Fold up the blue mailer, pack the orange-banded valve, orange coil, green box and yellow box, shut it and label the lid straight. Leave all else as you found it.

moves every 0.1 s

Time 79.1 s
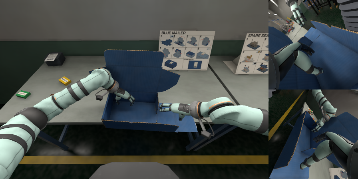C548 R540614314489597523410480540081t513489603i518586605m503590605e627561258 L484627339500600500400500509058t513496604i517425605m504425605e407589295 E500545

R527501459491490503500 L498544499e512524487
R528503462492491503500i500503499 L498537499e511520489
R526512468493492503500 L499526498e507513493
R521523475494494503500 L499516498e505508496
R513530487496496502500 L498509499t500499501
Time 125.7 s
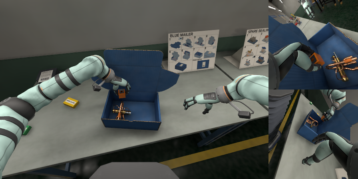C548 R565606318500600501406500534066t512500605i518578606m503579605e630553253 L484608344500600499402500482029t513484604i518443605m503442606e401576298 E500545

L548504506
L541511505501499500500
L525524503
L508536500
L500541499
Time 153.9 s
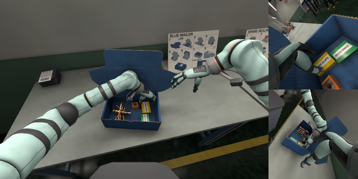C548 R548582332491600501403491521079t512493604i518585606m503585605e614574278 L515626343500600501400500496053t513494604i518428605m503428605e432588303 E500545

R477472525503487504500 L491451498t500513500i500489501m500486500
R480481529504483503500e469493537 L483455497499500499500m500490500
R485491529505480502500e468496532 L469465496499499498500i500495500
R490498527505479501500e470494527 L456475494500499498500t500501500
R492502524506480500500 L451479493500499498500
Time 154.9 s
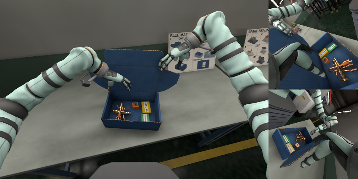C548 R537575354485599505406487469079t512493604i518585606m503585605e592565302 L476595338507600501401507492079t513507604i518415606m503415605e395574295 E500545

L452479495499499498500e470490479
L454475499499500498500
L461469506499502498500
L468465514500505498500
L479467522501511498500
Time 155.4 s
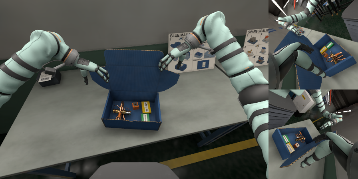C548 R537575354485599505406487470079t512493604i518585606m503585605e592565302 L454580340511599501401511494079t513507604i518415606m503415605e383565289 E500545

L490473528502517498500
L500485530504521499500
L507496529505523500500
L510502527505523500500
R500500498 L510505523505520500500
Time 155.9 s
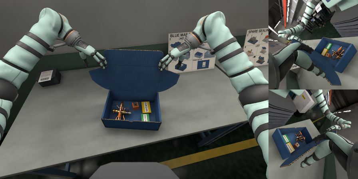C548 R537575354485599505406487470079t512493604i518585606m503585605e592565302 L453574356515599502407514533079t513507604i518415606m503415605e399557303 E500545

R499511498500502500500 L507514513
R499521498500504500500 L503523503502500500500
R498521497501507501500 L501523498502494499500
R497516496502510502500 L501518496502490499500
R497508496502513503500 L501509495502487498500
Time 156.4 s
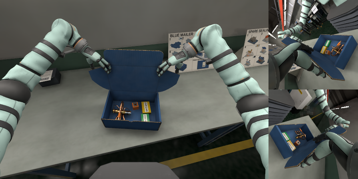C548 R537585353484598508403486480079t512493604i518585606m503585605e594574298 L456584359516599506407513534079t513507604i518415606m504415605e402564303 E500545

R498502495502515503500 L502501494502484496500
R498499495503516503500 L502498494502483496500
R498498494503517504500e505518486 L501498494502483496500t500499500
R498498493504517505500t502501501 L501498494503484495500
R498498493505516505500 L501498493504484494500t502498501m498499500
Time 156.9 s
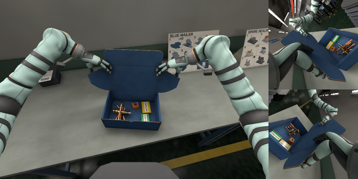C548 R535585352482597518402480509080t510493604i518585606m504585605e598583290 L456584357519597515402519506079t510507604i518415606m505415605e393571295 E500545

R498497493505516505500t504502501 L501497492505484493500
R498497492505516505500t503501501 L501497492505484494500t504499501m497499500e489518482
R497498492505516505500t502505501i500498500m499498500 L502497493504483494500
R496497493505516505500t502509502i500494501m499497500 L503497493504483494500t505500500m496499499
R495497493505516505500t502507502i500495501 L504497493505484494500
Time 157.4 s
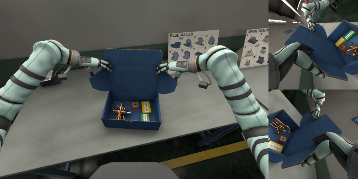C548 R534584349481593533411470535073t511497605i518583606m504584605e601591282 L458583354523593530407530479078t511506605i518415606m505416606e386579285 E500545

R495498493505516504500t502503501i500498500m499499500e494517489 L504497493505484495500m496498499
R494498493504516503500t502494499i500505499m500503500e491515492 L505498493503483496500t504501500
R491498494503517503500t502492498i500505499m500503500e489512496 L507498493502483497500m497496500
R489499494501517502500t502492498e488509501 L509498493501483498500
R487499494500517501500t503495499e484507507 L512499493500483498500
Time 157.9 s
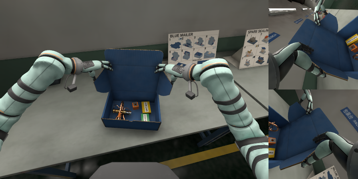C548 R530583346488589543428462558079t511493604i518585605m504585605e597598278 L461582351517590541420537453079t513507604i518415606m502416605e384583281 E500545

R482499495499517501500t503497499e478506512 L518499493499483498500m499496500
R476499497498515501500e472505516 L525499493498484498500
R473499499499508501500t503500500 L528499495m500496500
R473499500500501500500t503502501 L527499498500499501500m501496499
R483499500t504502501 L518499499501501501500m501497499
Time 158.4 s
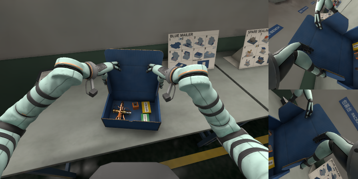C548 R518583346495590544441462571081t513490603i518585605m504585605e584601285 L473583349511590542431537438080t514507604i518415606m501414605e394586288 E500545

R494499499t503503501 Lt501499500m502498499
Rt502503501
Rt501503501
R500496498t500503501 L500497497m501502501
R501483493 L499488489501499500500
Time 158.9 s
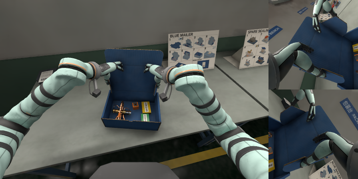C548 R516583345494590544441462571080t514492604i518585605m504585605e583600286 L474582348511590543431538438081t514507604i518415606m503412605e395586288 E500545

R501468488499500500500 L498480481504498500500t500498501
R497459488494499499500t500502500 L500490480511495501500
R492456491488499498500t499501500 L503507483518492501500m500501500
R488460496485498497500t499499500 L505516487521490501500t499500500
R485466499483497497500 L506519489522490501500
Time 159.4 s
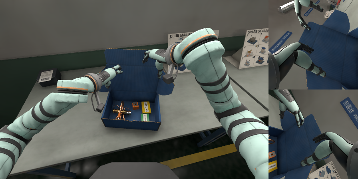C548 R514564341496595530439474575078t514494605i518585605m504585605e581580302 L475582341504577564437551442078t514506605i518415606m504415605e397596282 E500545

R485468500482498497500t499499500 L507521491522490501500
R484469502483498498500 L508520495520491502500
R479474511486498499500e476463515 L509516504514494502500
R474481522489498499500e466478512 L508512513507497501500
R472493530e461491509 L503507511
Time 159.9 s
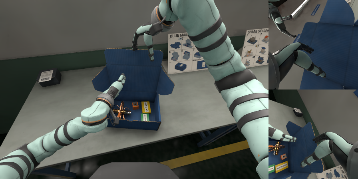C548 R503550346500600501435500576079t513494605i518585605m504585605e570555313 L478590342493555583443566451079t513506605i518415606m504415605e403609272 E500545

R473505531e465505504
R484517517e479517500 L500499500
R495523500e495523497
R500517485e504518497
R500506475e507508498
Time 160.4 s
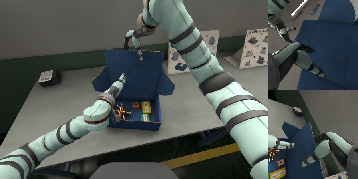C548 R495557351500600500435500576079t513494604i518585605m504585605e562561312 L479591343493555583443566451079t513506605i518415606m504415605e404608271 E500545

R499501471500500500500e508502499
R498501470e509499499
R497504470e509500499
R498507471e508502498
R498512472e507508497 L500499499m499499500
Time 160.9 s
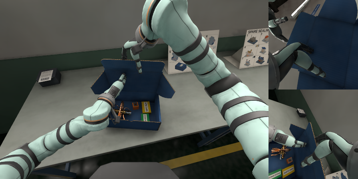C548 R494560336500600501435500576081t513494604i516588604m504585605e567562312 L479591343493555583443566451078t513506605i518415606m504417605e403608272 E500545

R498517476 L499500499498501499500m499497500
R498522480i503494502 L492506494488506494500m498495500
R498523485i503493502 L486511487477511489500m498494500
R498516492i503492502 L481511482472514487500e456471494
L478508479470516486500
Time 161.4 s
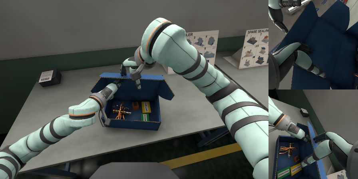C548 R493569327499600501435499576080t513494604i518587605m504585605e569568310 L474596337513575565444559442080t513506604i518415606m503413605e391601269 E500545

Ri501494502 L475503478469516486500m501501500
R501501498 L473499478470516486500
R501506497 L474495482474513488500
R501512497 L476492487479511490500
R501514498e498516495 L477492491481510491500
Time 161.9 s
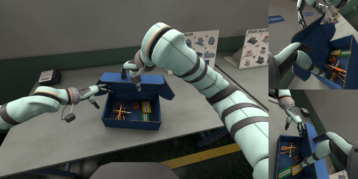C548 R493572326500600501435499576079t513494604i518584606m504585605e570570310 L462596325543589515438541433079t513506604i518415606m504414605e368568263 E500545

R501516500e497518494 L473488496482507492500
R501518502e498519493 L469482500484507492500e494486487
R501520503i499501500 L468478502485508492500e497504489
R501521506i499503499 L468475509486508492500
R502521508i499503499m500499501 L470473519487507493500
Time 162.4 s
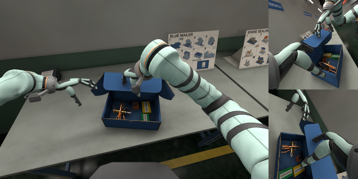C548 R493581328500600501435499576078t513494604i518583606m504585605e569580306 L446587326555582483434530431079t513506604i518415606m504414605e365558259 E500545

R503514507i500502499 L481475533492505495500
R503505502i500503499m499500501 L494479545
R507497488499500500500 L506491548
R513491474499500501500e514493501 L515504546
R528488475498500505500e527500493 L520512540
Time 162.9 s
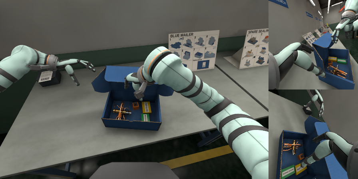C548 R496583323499600500435500576077t513494604i518582606m503585606e573581304 L443581347558577474432528432079t513506604i518415606m504414605e375564277 E500545

R544487484497500509500e541510481 L519515532
R553489491497500511500e545516470 L513509518
R554491495496500511500e543519464 L506502506
R554491496496500511500e538520461 L502499500
R554491498497499512500e532520460
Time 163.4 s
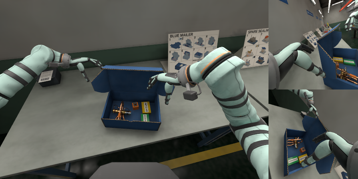C548 R521578318479598494435491576077t513493604i518582606m503585606e595590288 L448586357558577474432528432079t513506604i518415606m504414605e381567286 E500545

R551494509496499515500e520522463
R548497521494500518500e506523470
R542500534494500520500e492521483
R533504542495500521500e482516497
R519512546496500516500e475512508
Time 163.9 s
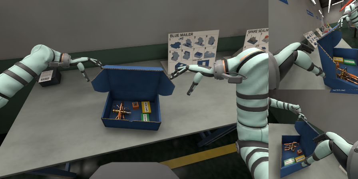C548 R544576331447583485440476576077t513494604i518582606m503585606e596601275 L448586357558578475432528432079t513506604i518415606m504414605e381567286 E500545

R508519546497500511500e472507516
R499522540e473505516
R494521532
R495513519
R499505506
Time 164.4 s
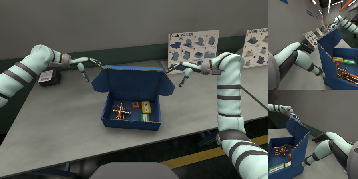C548 R544586350439577482442473577078t513494604i518583606m503585606e585603282 L448586357558578475432528432079t513506604i518415606m504414605e381567285 E500545

hold
hold
hold
hold
R500499500
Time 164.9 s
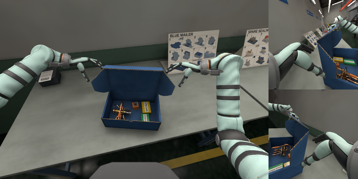C548 R544587350439578482443472577078t513494604i518583606m503585606e585603282 L448586357558578475432528432079t513506604i518415606m504414605e381567286 E500545

R501498501
R501498500
hold
hold
R485499498501499500500t500505500i500499499m500496499 L514499496500502501500t500495500i500504500m500505500
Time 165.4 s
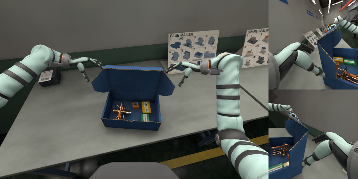C548 R543587351439578483442472577078t513494604i518583606m503585606e585603283 L449586357557578474432528432079t513506605i518415606m504414605e381567286 E500545

R471499498501498499500i500494499 L528499494501502501500
R469499497500501500500i500494499m500496500e479507503 L531499493500499499500m500505500
R471499495499506503500t500504499m500495500 L528499491498494497500t500497499i500503499m500505500
R473500491500512506500t500504500i500500499m500495500 L525500487499488495500t500496500i500503500m500505500
R476501486502515508500t501508501i500498500m500497500 L522502482502485492500i500504500
